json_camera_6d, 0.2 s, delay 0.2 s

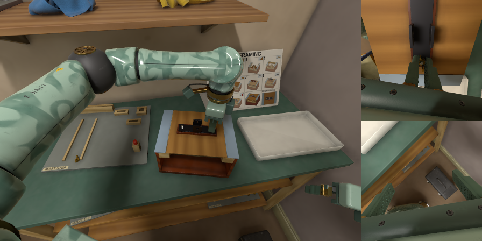R 412 206 423, 14 34 93, 94 25 -23, 110. L 104 20 517, 0 70 72, 30 -69 66, 11. Base. Head 20 46. Camera 550, 0 -69 -72
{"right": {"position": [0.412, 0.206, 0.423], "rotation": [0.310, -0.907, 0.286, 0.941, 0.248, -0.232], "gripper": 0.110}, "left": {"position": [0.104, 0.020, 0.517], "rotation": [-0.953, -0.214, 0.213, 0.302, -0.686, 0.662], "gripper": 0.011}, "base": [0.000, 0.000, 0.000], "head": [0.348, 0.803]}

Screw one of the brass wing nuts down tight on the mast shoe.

{"right": {"position": [0.413, 0.206, 0.423], "rotation": [0.310, -0.907, 0.286, 0.941, 0.248, -0.232], "gripper": 0.110}, "left": {"position": [0.103, 0.021, 0.519], "rotation": [-0.349, -0.673, 0.652, 0.937, -0.251, 0.242], "gripper": 0.000}, "base": [0.000, 0.000, 0.000], "head": [0.347, 0.803]}
